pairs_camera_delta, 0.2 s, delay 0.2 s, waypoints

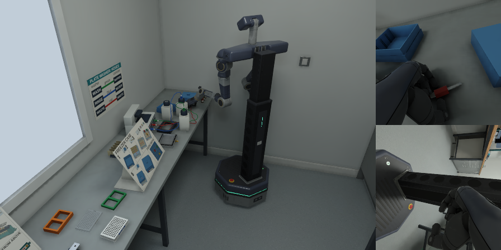R 605 1 2555, -61 79 8, 51 47 -72, 13, tips 17 27 106, 17 67 108, 6 43 74, -10 41 66, -22 39 60. L 29 -177 2556, 2 62 78, 100 -2 -1, 15, tips 18 -26 106, 17 -68 108, 6 -44 74, -10 -40 66, -21 -39 60. Base. Camera 1906, -2 -87 -49

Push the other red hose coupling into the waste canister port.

R: position x=+0 y=+0 z=+0 grip=-1 thumb thumb_x=+0 thumb_y=+0 thumb_z=+0 index index_x=+0 index_y=+0 index_z=+0 middle middle_x=+0 middle_y=+0 middle_z=+0 ring ring_x=+0 ring_y=+0 ring_z=+0 little little_x=+1 little_y=+0 little_z=-1 | L: position x=+1 y=+1 z=+1 rotation rx=-0.1 ry=-0.4 rz=-0.3 grip=-7 thumb thumb_x=+0 thumb_y=-5 thumb_z=+0 index index_x=+1 index_y=+5 index_z=+0 middle middle_x=+0 middle_y=+0 middle_z=+0 little little_x=+0 little_y=+0 little_z=+0 | base forward=+0 left=+0 turn_left=+0.0
